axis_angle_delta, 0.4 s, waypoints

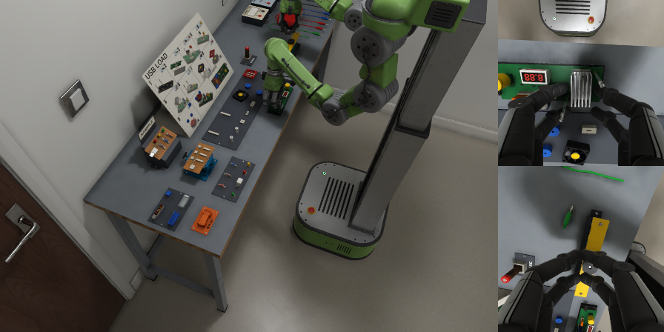R 468 -287 985, 0 0 -100, -97 -22 0, 0, tips 18 -7 146, 18 6 146, -18 5 146, -18 -8 146. L 411 65 892, 0 0 -100, -1 100 0, 35, tips 18 25 147, 18 -27 147, -18 -22 147, -18 23 146. Base. Camera 75 1136 1997, 22 -54 -81, -93 -38 -1

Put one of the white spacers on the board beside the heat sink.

right position: 0.0 0.0 0.0; thumb: 0.0 0.2 -0.1; index: 0.0 -0.3 -0.1; middle: 0.0 -0.3 -0.2; ring: 0.0 0.4 -0.2
left position: 0.2 0.1 4.2; rotation: -0.47 -0.46 -0.75 0.4; gripper: 3.1; thumb: 0.0 -0.2 0.0; index: 0.0 0.4 0.0; middle: 0.0 0.0 0.0; ring: 0.0 0.0 0.0
base: 0.0 0.0 0.0
